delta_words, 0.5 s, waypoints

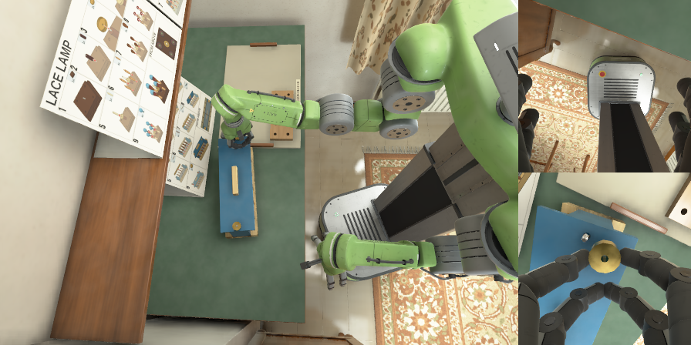R -149 1032 487, 0 100 1, 92 0 39, 22, tips 18 -18 146, 18 20 146, -18 4 146, -18 -6 146. L 122 1034 84, -1 100 0, -27 0 96, 126, tips 18 74 147, 18 -74 147, -18 -74 147, -18 74 147. Base. Camera 1213, -8 94 33, 100 8 0

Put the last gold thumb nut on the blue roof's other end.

R left 5 down 6 near 14 ccw 10 tipright 1 close 15t500511496i500484495m500484492r500515493 L right 0 tipaway 0 B500500500
